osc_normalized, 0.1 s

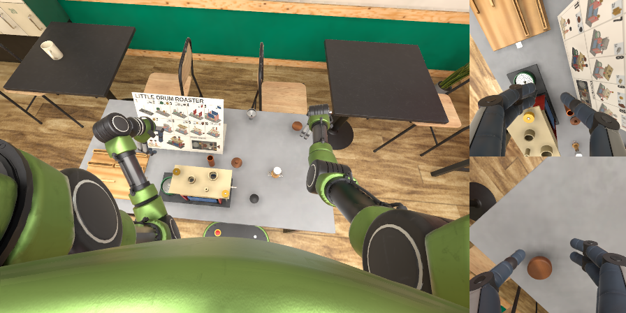R 676 -324 64, 0 0 -100, -86 50 0, 69, tips 0 -44 145, 12 43 146, -12 42 146. L 430 362 242, 0 0 -100, 91 -40 0, 38, tips 0 28 145, 12 -27 146, -12 -27 146. Base. Camera 97 9 956, 40 4 -92, 10 -100 0

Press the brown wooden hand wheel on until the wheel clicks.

[-0.002, 0.002, 0.002, 0.000, 0.000, 0.000, -0.10, 0.000, 0.000, 0.000, 0.000, 0.000, 0.000, 0.000, 0.000, 0.000, -0.002, 0.000, 0.001, 0.000, 0.000, 0.000, 0.39, 0.000, 0.000, 0.000, 0.000, 0.000, 0.000, 0.000, 0.000, 0.000, 0.091, 0.078, -0.001]
